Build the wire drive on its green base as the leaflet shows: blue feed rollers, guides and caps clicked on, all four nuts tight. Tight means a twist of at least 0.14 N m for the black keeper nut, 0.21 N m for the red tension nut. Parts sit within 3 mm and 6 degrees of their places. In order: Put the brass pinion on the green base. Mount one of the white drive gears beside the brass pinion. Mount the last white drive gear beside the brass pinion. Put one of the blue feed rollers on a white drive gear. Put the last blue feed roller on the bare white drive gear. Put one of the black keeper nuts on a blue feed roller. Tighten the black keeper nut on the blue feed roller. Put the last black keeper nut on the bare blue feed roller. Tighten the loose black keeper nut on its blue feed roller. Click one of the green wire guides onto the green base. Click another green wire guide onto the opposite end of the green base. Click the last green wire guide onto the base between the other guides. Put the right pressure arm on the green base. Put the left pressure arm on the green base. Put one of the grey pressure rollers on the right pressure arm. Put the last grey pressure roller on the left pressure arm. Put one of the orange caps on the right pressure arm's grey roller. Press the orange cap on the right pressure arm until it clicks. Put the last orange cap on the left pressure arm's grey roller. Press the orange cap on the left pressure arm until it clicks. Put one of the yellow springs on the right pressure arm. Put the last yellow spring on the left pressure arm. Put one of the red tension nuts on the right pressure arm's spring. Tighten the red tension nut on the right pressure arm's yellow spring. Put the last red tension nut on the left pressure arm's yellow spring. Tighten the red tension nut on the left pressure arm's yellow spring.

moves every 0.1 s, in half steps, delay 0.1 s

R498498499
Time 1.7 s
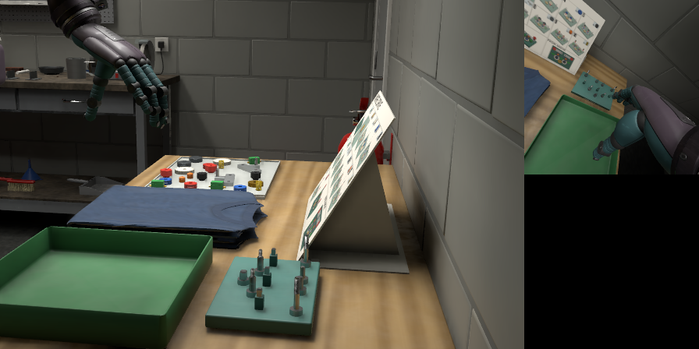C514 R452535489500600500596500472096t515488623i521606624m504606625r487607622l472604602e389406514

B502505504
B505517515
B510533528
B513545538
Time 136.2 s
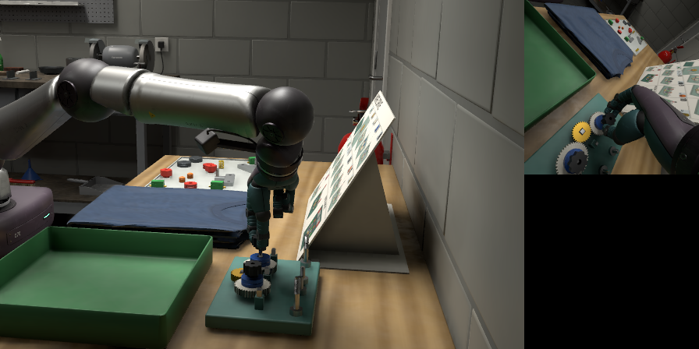C514 R504582486500600500490500599018t515530624i524562626m507563625r490542556l478541551e435527504

hold
hold
hold
R497502501
R497504501
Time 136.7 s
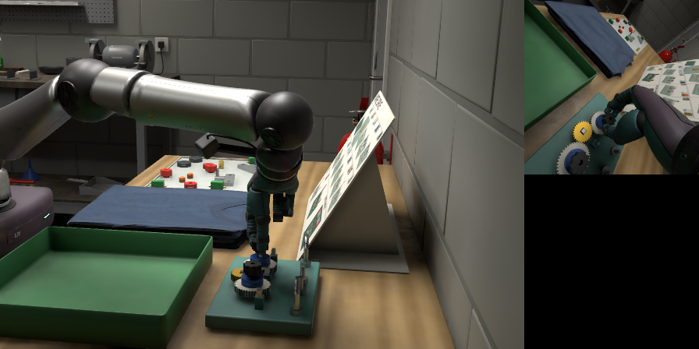C514 R504583486500600500490500599018t515530624i524562626m507563625r490542556l478541551e435528504

R497506501t503513497i498491497r500501500l500501500
R499506502
R499506502
hold
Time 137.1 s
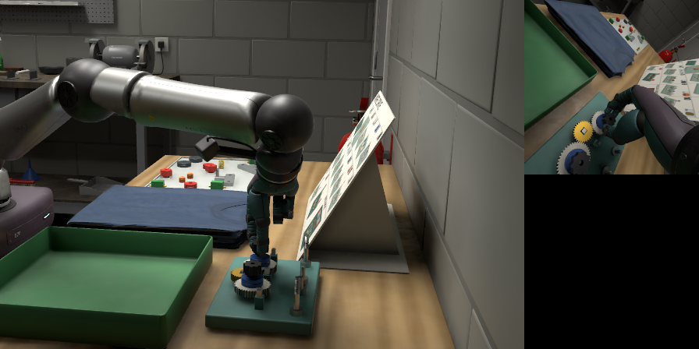C514 R504584486500600500489500599018t515529624i524562625m506563625r490543556l478542551e435528504

hold
R498502499500526500500
R498502499500554500500
R497502501500588500500e444398517
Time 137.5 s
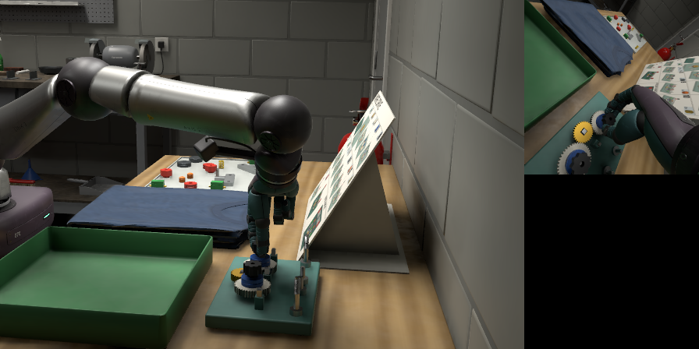C514 R504584486500600500496500600018t515529624i524562625m506562625r490543556l478542551e435527504

R497502501500610500500
R497502501499624497500
R497502501499630497500
R497502501498632499500
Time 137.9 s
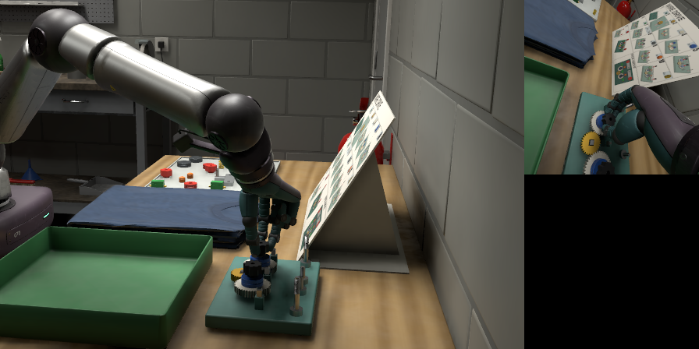C514 R504584487500600500555500583018t515529624i524561625m506562625r490543556l478542551e424509508

R497502501500632500500e452420588
R497502501500630500500
R497502501499630497500
R497504503498626499500
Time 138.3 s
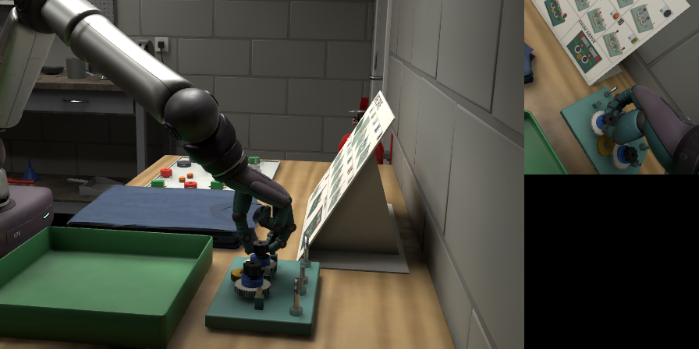C514 R504584486499600500598501522018t515529624i524561625m506562625r490543556l478542551e415494521

R497504503498620499500
R497504503498614499500e544514651
R497504501498610499500
R497504501497612501500
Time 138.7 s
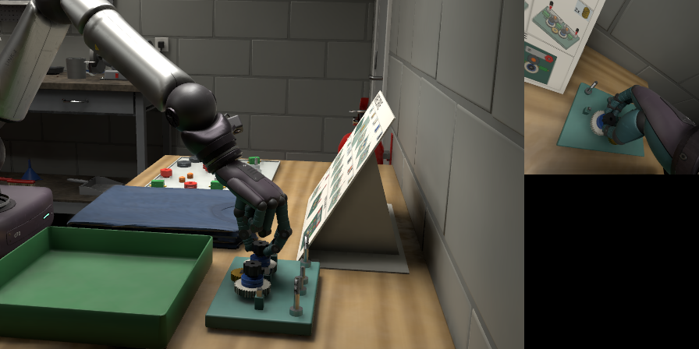C514 R504585486500600501589501454018t515529624i524561625m506562625r490543556l478542551e417490542

R497504501497618501500
R498500504497610501500
R500500504496576500500
hold
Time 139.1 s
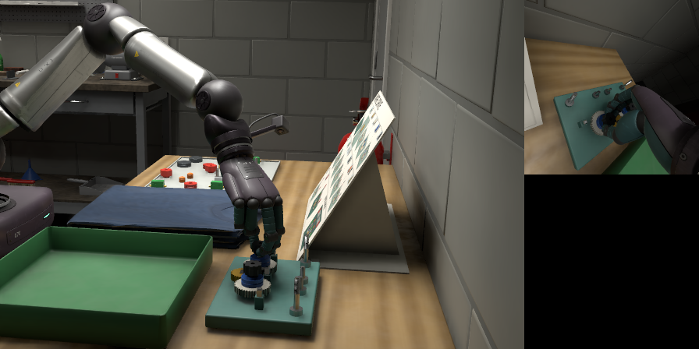C514 R504584486500600501543501410018t515529624i524561625m506562625r490543556l478542551e430505569

hold
hold
hold
hold
R499502502e498490490
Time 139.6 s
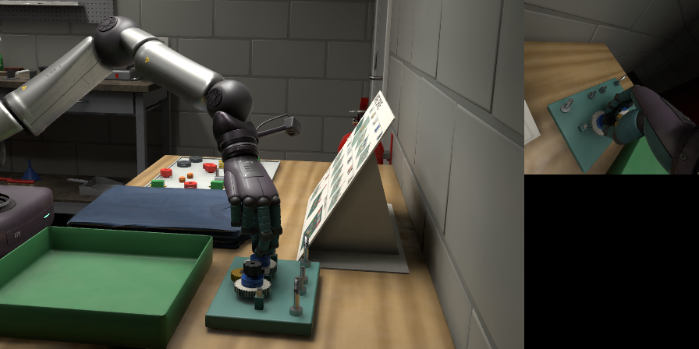C514 R504584486500600500534499406018t515529624i524561625m506562625r490543556l478542551e433511575

Re488472473
Re477456457
Re474452449
Re474454445
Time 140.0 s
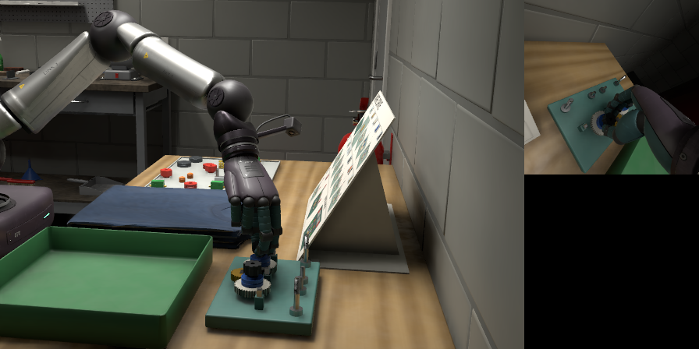C514 R504584486500600499534499406018t515529624i524561625m506562625r490543556l478542551e431507571

Re475458443
Re476462441
Re476466441
Re477470439
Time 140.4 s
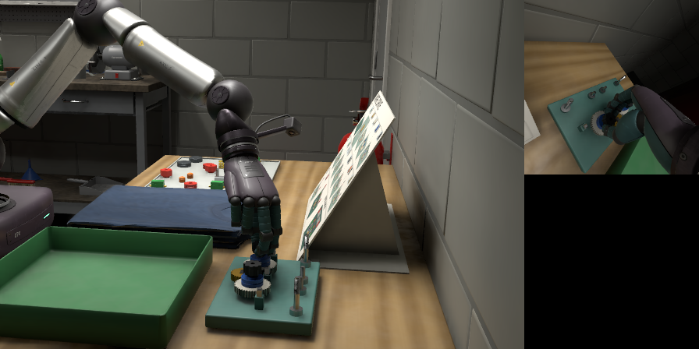C514 R504584486500600500534500406018t515529624i524561625m506562625r490543556l478542551e426500562

Re477474437
Re477476437
hold
Re490492469
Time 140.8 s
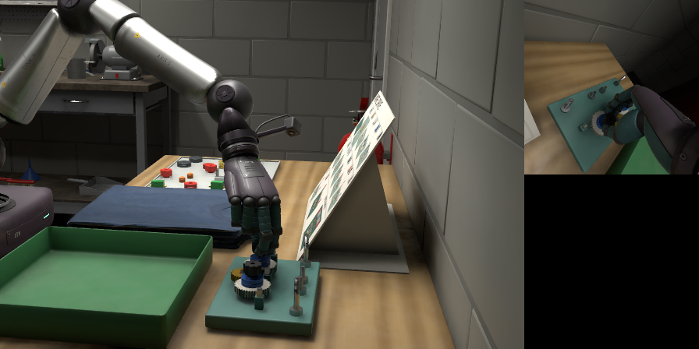C514 R504584486500600500534500406018t515529624i524561625m506563625r490543556l478542551e422495552

hold
hold
hold
hold
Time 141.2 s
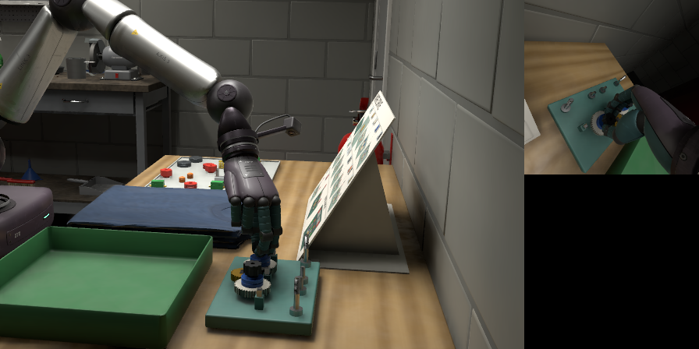C514 R504584486500600500534500406018t515529624i524561625m506562625r490543556l478542551e421493548

R499502502502542501500
R499502502502584501500t503514496i499493498m499495498
R499502502500618500500
R499502502499628502500
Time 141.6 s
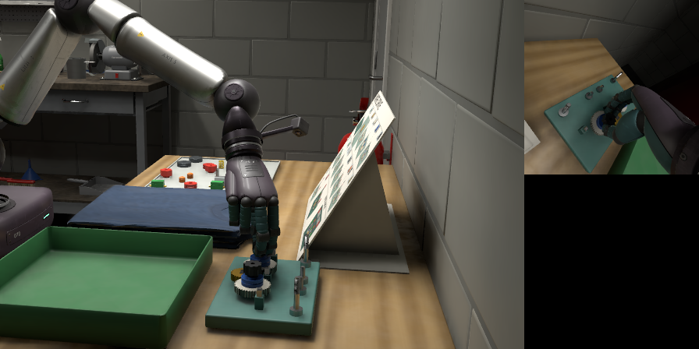C514 R504584486500600501516501401018t515529624i524561625m506562625r490543556l478542551e424496550

R499502502499630502500
R499502502500628500500
R499502502500614500500
R497502501502594501500
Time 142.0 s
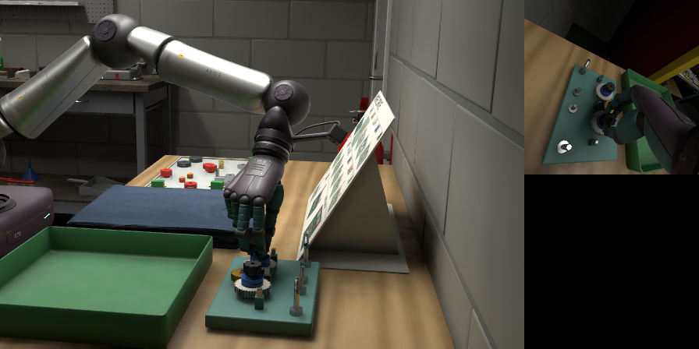C514 R504584486501600500445500417017t514530624i524562625m505563625r490543556l478542551e439513550

R497502501501560503500
hold
R497502501502510501500
hold
